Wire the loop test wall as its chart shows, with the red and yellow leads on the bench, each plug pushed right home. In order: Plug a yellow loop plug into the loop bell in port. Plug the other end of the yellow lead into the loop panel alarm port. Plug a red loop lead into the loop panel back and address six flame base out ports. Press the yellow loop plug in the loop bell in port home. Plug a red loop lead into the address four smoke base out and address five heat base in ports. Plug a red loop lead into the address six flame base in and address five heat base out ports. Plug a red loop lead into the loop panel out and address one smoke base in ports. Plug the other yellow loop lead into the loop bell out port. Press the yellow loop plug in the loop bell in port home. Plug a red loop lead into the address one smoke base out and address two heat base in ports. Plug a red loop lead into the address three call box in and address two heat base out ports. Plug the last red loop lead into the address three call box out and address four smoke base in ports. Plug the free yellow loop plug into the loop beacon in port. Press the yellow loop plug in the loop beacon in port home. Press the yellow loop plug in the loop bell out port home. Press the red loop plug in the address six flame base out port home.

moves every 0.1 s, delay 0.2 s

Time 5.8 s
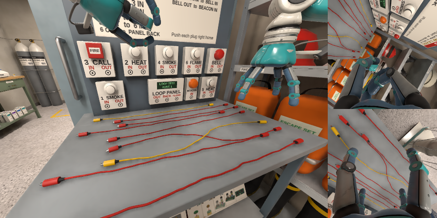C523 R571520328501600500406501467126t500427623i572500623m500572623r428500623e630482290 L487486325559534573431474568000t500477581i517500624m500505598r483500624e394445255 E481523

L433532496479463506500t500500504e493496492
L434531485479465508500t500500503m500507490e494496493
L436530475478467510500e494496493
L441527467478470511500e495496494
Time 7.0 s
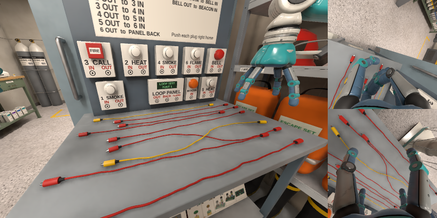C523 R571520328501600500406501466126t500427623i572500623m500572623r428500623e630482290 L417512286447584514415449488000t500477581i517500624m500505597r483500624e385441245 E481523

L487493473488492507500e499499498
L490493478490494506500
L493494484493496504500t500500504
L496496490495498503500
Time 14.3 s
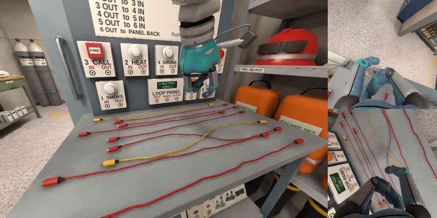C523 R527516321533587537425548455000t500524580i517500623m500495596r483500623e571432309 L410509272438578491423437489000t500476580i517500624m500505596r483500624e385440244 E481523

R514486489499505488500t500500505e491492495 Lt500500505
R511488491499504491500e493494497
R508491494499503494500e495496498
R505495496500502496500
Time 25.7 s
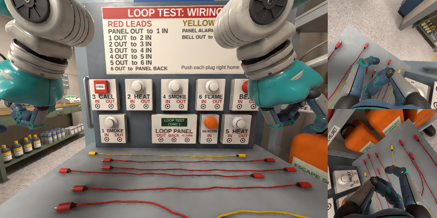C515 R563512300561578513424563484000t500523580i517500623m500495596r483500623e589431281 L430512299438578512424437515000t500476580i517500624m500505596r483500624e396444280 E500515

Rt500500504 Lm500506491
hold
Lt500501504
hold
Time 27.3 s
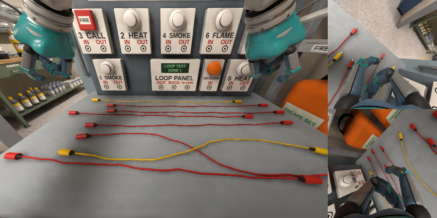C532 R566520320562576518422563501000t500523579i517500623m500495596r483500623e587436289 L431520321438576519422437500000t500476580i517500624m500505596r483500624e404445288 E500532

R508534545510505501500 L502533549511496498500t500500505
R507533544510505501500 L502533547510497498500
R507531541508504501500 L502531544508498499500
R506528537505502501500 L502528540505498500500
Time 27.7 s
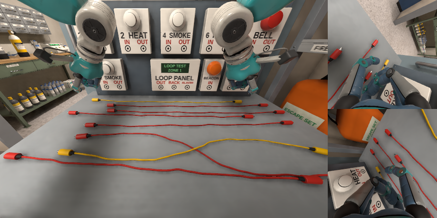C532 R570536340563574524422561517000t500524580i517500623m500495596r483500623e582451295 L432536343438574526422440485000t500476580i517500624m500505596r483500624e412459294 E500532

R504523531t500500504 L502523534503499500500
R502518524502500500500 L501518527t500501504
R501512516 L500512518
R500507509 L500507510
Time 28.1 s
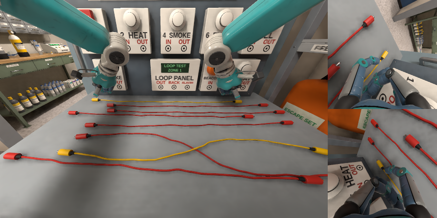C532 R572547354563573526423559522000t500524580i517500623m500495596r483500623e577464297 L432547358437573528422440481000t500476580i517500624m500505596r483500624e422471296 E500532

R501502504 L501502504
Rt500500505 Lt500500505
R500498499
hold
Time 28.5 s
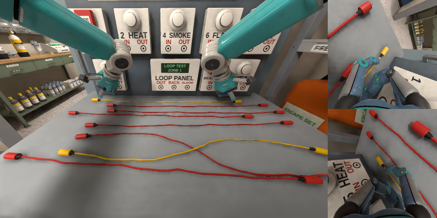C532 R572549357563573526423559522000t500524580i517500623m500495596r483500623e576467297 L433549361438573528422441481000t500477579i517500624m500505596r483500624e425474297 E500532

hold
R504503502 L495503501
R509508504500501500500t500499504 L491508503
R512512505500502500500 L487513504
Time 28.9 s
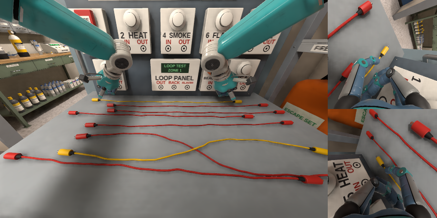C532 R573550358563573526422559522000t500524580i517500623m500495596r483500623e576468298 L432550361438573529422441481000t500476580i517500624m500505596r483500624e425475297 E500532

R513513506 L486514505t500501504
R512512505500501500500t500500504 L487513504
R509511503t500500505 L491511502
R505507501 L495507501t500500505
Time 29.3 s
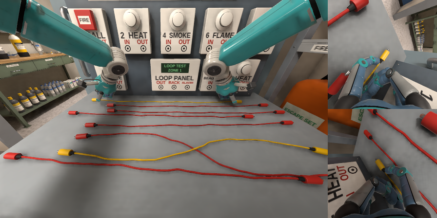C532 R578556360564573525423559524000t500523579i517500623m500495596r483500623e576474297 L426556363438573528422441481000t500477579i517500624m500505596r483500624e424480296 E500532

R502504500 L497504500
Ri502500501 L499502500
Ri504500502 Li504500502
R500502500i507500503 Li507500503
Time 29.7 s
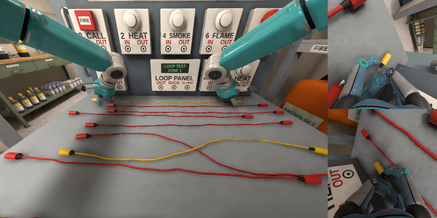C532 R580558361564573525423559524000t500524579i514500622m500495596r483500623e576477298 L425558364438573528422441481000t500476579i514500622m500505596r483500624e424482296 E500532

Rt500500504i509500504 Li510500504
Ri511500504 Lt500500504i512500504
Ri512500504 Li513500504
Ri513500504 Li514500504
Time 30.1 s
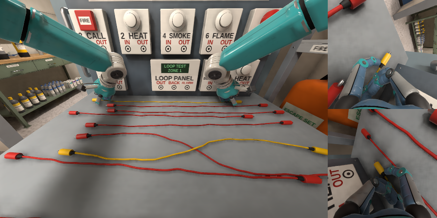C532 R580558361564573525423559524000t500524580i515500622m500495596r483500623e576477298 L425558364438573529422441481000t500476580i515500622m500505596r483500624e424482296 E500532

Ri514500504 Li515500504r499500499
Rt500500505i514500504 Lt500500505i514500504
R501500499500501501500e497497501 L500500500500499499500r497500499
R500498499500502501500e497498501 L501498501500498499500i513500504r495500500
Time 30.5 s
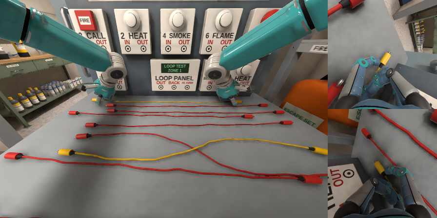C532 R580557362564573525423559524000t500524580i516500622m500495596r483500623e576477297 L425558364438573529422441481000t500476580i515500622m500505596r485500622e424482296 E500532

R500498499i512500504 Lr492500502
Ri508500503 L500498501500499500500i511500504r489500504
Rt500499504i503500502 Li509500504r487500505
Ri500500501 Lt500501504i508500503r486500504
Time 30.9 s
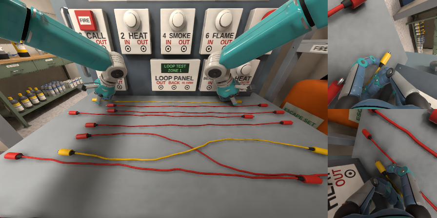C532 R580557361564573524423559525000t500524580i521500624m500495596r483500623e575476298 L425558364438573528422441480000t500476580i517500623m500505596r485500622e425482296 E500532

Ri496500500 Li494500500r503500501
Rt500500504i494500499 L500499502r506500500
Rt500500505i492500498 Li494500500r506500500
R500499500i494500498 Lt500500505r506500500
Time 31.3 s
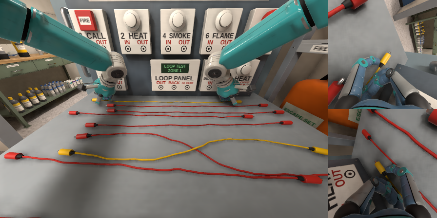C532 R580557361564573524423559525000t500524579i515500624m500495596r483500623e575476297 L425558364437573528422441479000t500477579i513500623m500505596r485500625e425482296 E500532

Ri498500498 Lr506500500
Ri503500500 Lt500500506r508500499
Lr506500498
Ri504500502 Lr503500498
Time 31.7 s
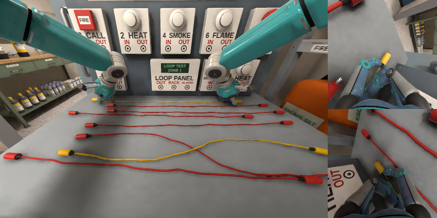C532 R580557361564573524423559525000t500524579i512500622m500495596r483500623e575476297 L425558364437573528422441479000t500476580i511500623m500505596r491500625e425482296 E500532

Rt500500504i503500501 Li499500500
Lt500501504i497500500r500500498
Li496500500
hold
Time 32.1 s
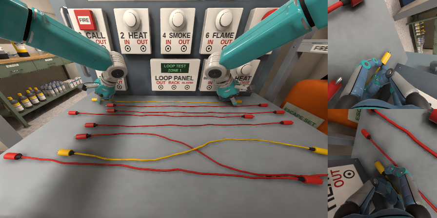C532 R580557361564573524423559525000t500524580i516500623m500495596r483500623e575476297 L425558364437573527422441479000t500476580i511500623m500505596r493500623e425482296 E500532

Li496500499r501500500
Rt500500505i497500500r503500500 Lt500500505i496500499r502500501
Ri494500500r506500500 Li496500499r504500500
Ri494500500r506500500 Li496500499r506500499
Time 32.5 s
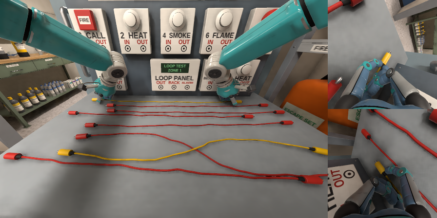C532 R580557361564573524423559525000t500524579i516500623m500495596r484500623e575476297 L425558364437573527422441479000t500477579i508500624m500505596r492500623e425482296 E500532

Ri494500500r506500500 Li495500499
Ri494500500r506500500 Lr507500497
Rt500499504
Ri496500499
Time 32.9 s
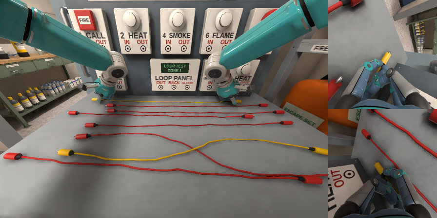C532 R580557361564573524423559525000t500524580i510500624m500495596r490500624e575476297 L425557364437573528422441479000t500476580i508500625m500505596r493500625e425482296 E500532

Ri496500498r504500498
Ri495500498r506500497
Rt500500505i494500497r507500496
Ri493500496r508500495
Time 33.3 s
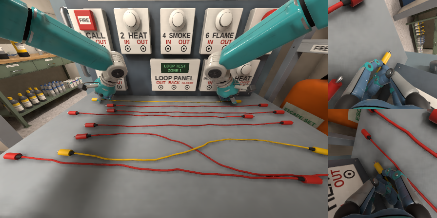C532 R579557361564573524423559525000t500523579i508500624m500495596r492500624e575476297 L425557364437573528422441479000t500476580i508500625m500505596r493500625e425482296 E500532

Ri492500495r509500494
Rr510500494
Ri490500494r511500494
R500497499 L500497499
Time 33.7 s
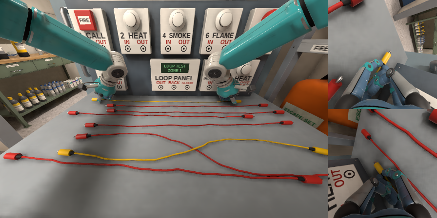C532 R579557361564573524423559525000t500524579i508500624m500495596r492500623e575476297 L425557364437573528422441479000t500476579i508500625m500505596r493500625e425482296 E500532

R500493499 L500493499
R499486498499499499500 L503487498500501500500
R498480496498498498500t500499504i502500501r498500501 L508480495500503500500t500501504r498500500
R498476491497494497500 L516476490500507500500
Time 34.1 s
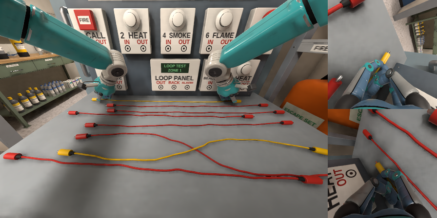C532 R579554361564573524423559524000t500524580i505500622m500495596r496500622e576473297 L426555364438573528422441480000t500476580i507500625m500505596r496500623e424480296 E500532

R499474485495489496500r498500501 L526475483500512500500e490471501
R500474478493484493500t500500505 L536476476500517500500t500500505e492468500
R502476473490481491500t500500506m500494490 L544478470500521500500e495470500
R502478470489479490500 L548480467500524500500
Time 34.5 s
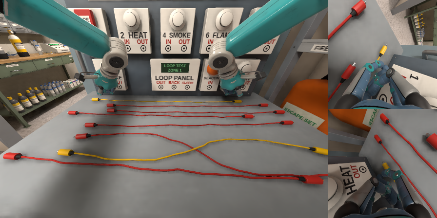C532 R579543354565570530426567504000t500523579i507500623m500494596r494500623e581461297 L439544357445573540419441497000t500476579i505500624m500505596r493500624e420468296 E500532

R502478469489478490500 L550480466500525500500
R502478468489477490500e519475490 L549481466500525500500
R502478469489477490500t500500504 L549481467500525500500
R503478472488477490500e517478488 L550483471500525500500
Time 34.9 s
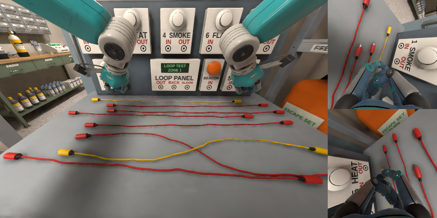C532 R580535343564566539439574474000t500524580i507500623m500495596r493500623e588448293 L458537345461573556423441522000t500476580i505500624m500505596r493500624e421458296 E500532

R503477478488478489500e519482488 L552488478500525500500t500501504
R503476486489478489500e518483487 L553495487500525500500
R503476496489477490500e514481486 L555502497500525500500
R503475504489477490500t500500505e518485485 L556508505500524500500t500500505
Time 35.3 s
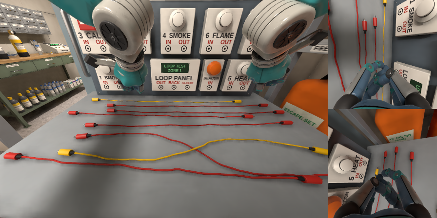C532 R581526334558564550465575445000t500524580i507500623m500495596r493500623e596439288 L480533336484573567436441549000t500477579i505500624m500505596r493500624e428454296 E500532

R504473510489478489500e519487485 L558511510500524500500
R505474513489478489500 L557512513500524500500
R504473515489477490500e518487483 L557513514500524500500
R503475516489479491500e518493485 L551512516500522500500
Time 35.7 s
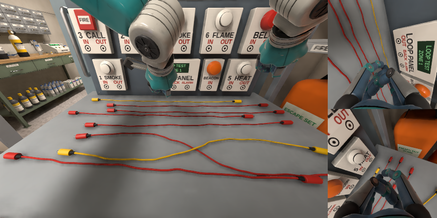C532 R582515338550565558498568426000t500524579i507500623m500495596r493500623e603432281 L505537340508573568458441569000t500476579i505500624m500506596r493500624e440459296 E500532

R504479519491482492500t500500504 L543512519500518500500
R503483522493486494500t500499504 L531511522500513499500
R502489523496492496500 L518508523501508499500t500501504
R501494520498496498500 L508506520
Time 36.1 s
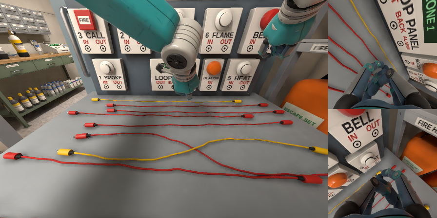C532 R583507346541567561526556421000t500524580i507500623m500495596r493500623e608429276 L525543348525573563477441578000t500476580i505500624m500505596r493500624e451467295 E500532

R500498514 L503504515500501500500
R500498508t500500505 L500501509t500500505
R500498503 L499499503
hold
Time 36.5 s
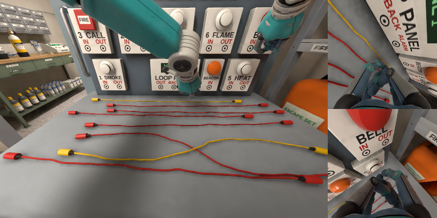C532 R583505353540568562530554421000t500523579i507500623m500494596r493500623e606430278 L527545355528573562480441578000t500477579i505500624m500506596r493500624e454471294 E500532

hold
hold
Rt500500504
hold
Lt500501504
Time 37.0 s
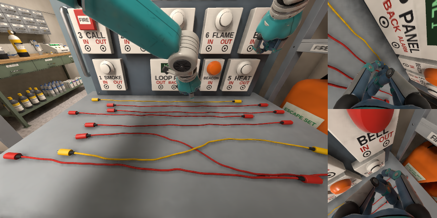C532 R583505354540568562530554421000t500524579i507500623m500495596r493500623e606430278 L527545355528573562480441578000t500477579i505500624m500505596r493500624e454472294 E500532

hold
Rt500500505 Li506500501r494500500
Lt500500505
Li506500500r494500500
Lt500500506i505500500m500506490r494500500
Li502500499
hold
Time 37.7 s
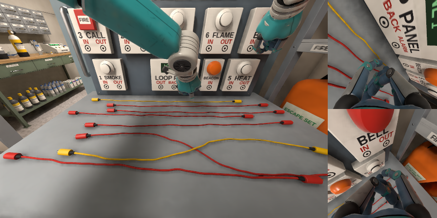C532 R584505354540568562530554421000t500524579i507500623m500494596r493500623e606430278 L527545355528573562480441578000t500476579i510500624m500506596r487500623e454472294 E500532

Rt500500504
Lt500500504
Lt500501504
hold
hold
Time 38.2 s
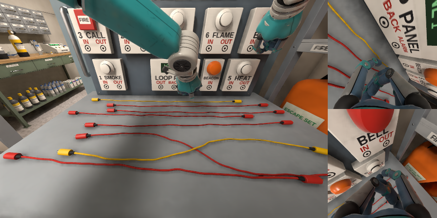C532 R584505354540568562530554421000t500524580i507500623m500495596r493500623e606430278 L527545355528573562480441578000t500477579i511500623m500505596r484500623e454472294 E500532

Rt500500505 Lt500500505
hold
Ri505500500r494500500 Lt500500506
hold
Rr494500500
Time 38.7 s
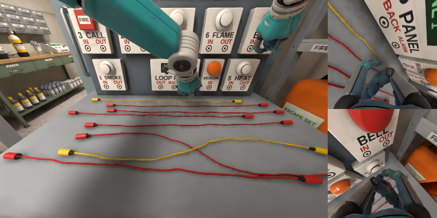C532 R584505354540568562530554421000t500524579i507500623m500495596r493500623e606430278 L527545355528573562480441578000t500476579i511500623m500506596r484500623e454472294 E500532

Rt500499504i502500501r493500501
Lt500501504
hold
hold
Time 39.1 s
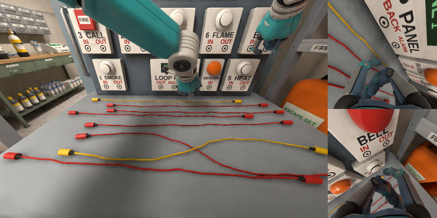C532 R584505354540568562530554421000t500524579i511500623m500495596r486500623e606430278 L527545355528573562480441578000t500476580i511500623m500505596r484500623e454472294 E500532

Rt500500505 Lt500500504
Lt500500505
Rt500500506
Lt500500506
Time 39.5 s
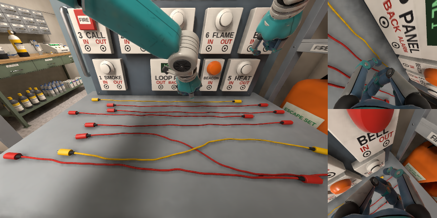C532 R584505354540568562530554421000t500523579i512500623m500494596r483500623e606430278 L527545355528573562480441578000t500477579i511500623m500505596r484500623e454472294 E500532

hold
hold
Rt500500504 L499497496
Rt500499504 L498494492t500501504e497491501
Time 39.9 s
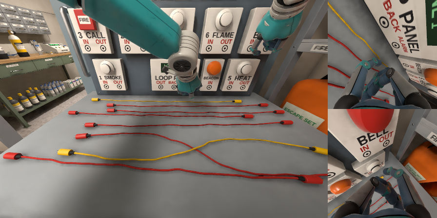C532 R584505354540568562530554421000t500524580i512500623m500495596r483500624e606430278 L527545355528573562480441578000t500476580i511500623m500505596r484500623e454472294 E500532

L497488484e493484502
L496483476e490480503
R498497496t500500505 L497476466e487475502
R496495493 L497472460t500500505e487473501
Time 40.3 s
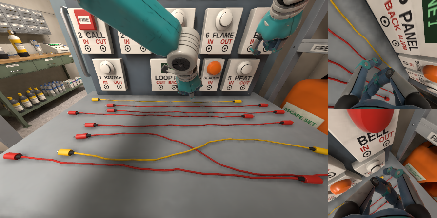C532 R584506354540568562530554421000t500523579i512500623m500495596r483500624e606431278 L526543350528573562480441578000t500477579i511500623m500505596r484500623e451466295 E500532

R492494487500501500500t500500506 L493471460500497500500e490471499
R488497482500504500500 L486476465499494500500t500500506
R482502476500508500500 L476483477499488501500
R476508472501513500500 L466491489498483502500
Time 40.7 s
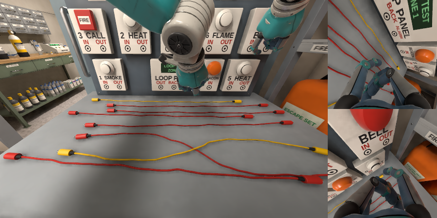C532 R581504350541568561529554421000t500524580i512500623m500494596r483500624e605429278 L523532334526573563477441577000t500476579i511500623m500505596r484500623e446454295 E500532

R473516473502518501500t500500504 L456500501498478502500
R474521476503521502500t500499504 L449505510498475502500t500501504
R480522484505522504500 L446508513498473502500
R487520492507522506500e476516516 L447507513498473502500e485502501
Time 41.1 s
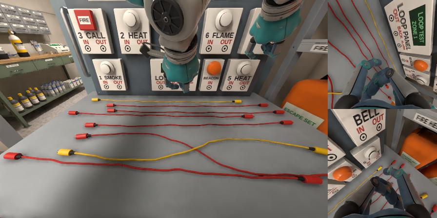C532 R571510339552567552511556418000t500524580i512500623m500495596r483500624e593431285 L507529331507575566459442570000t500476580i511500623m500505596r484500623e440452295 E500532

R494518499509521508500t500500505 L447507513498473503500
R498516504511521509500 L447507513498473503500t500500505
R500516506512521509500t500500506 L447508513498473502500
R500516507512520509500 L446507514498473502500t500500506
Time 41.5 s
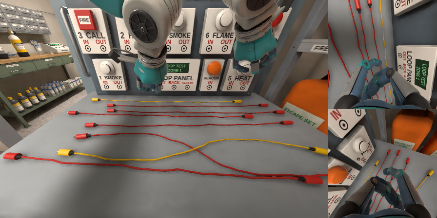C532 R567519336562568540475565428000t500524579i512500623m500494596r483500624e586439290 L480534338475577559434442548000t500477579i511500623m500506596r484500623e433454296 E500532

R499516507512520509500 L446507513498473502500
R500515507512520509500 L447507513498474502500e486510501
R500515507512520509500t500500504 L448508515499475502500e487509500
R500516506512520509500t500499504 L451509516499477502500t500501504
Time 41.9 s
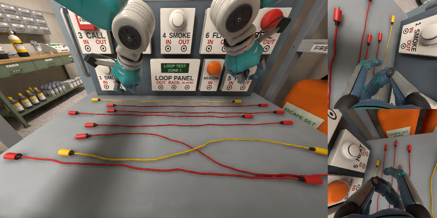C532 R567527340564570533447570452000t500524580i512500623m500495596r483500624e584447293 L457537343452577542422441520000t500476580i511500623m500505596r484500623e425458296 E500532

R500516506512520509500 L458513518499482502500
R500515507512520509500 L465516522499487501500
R501516509512518508500t500500505 L474518523499493501500
R503517511510516507500 L482517521t500500505
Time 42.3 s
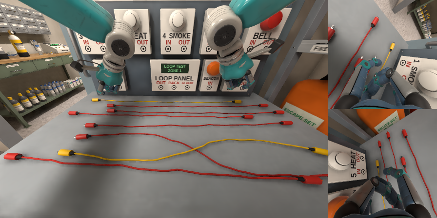C532 R567534342563573527430568479000t500523579i512500623m500495596r483500624e583455295 L440543350441576527421439501000t500477579i511500623m500505596r484500623e422465296 E500532

R505519514508513506500t500500506 L489513516
R508520517506509504500e494520503 L493508510501500500500t500500506
R509519520503504502500e492519503 L497503505e501506499
R509516519501501501500 Le502501500
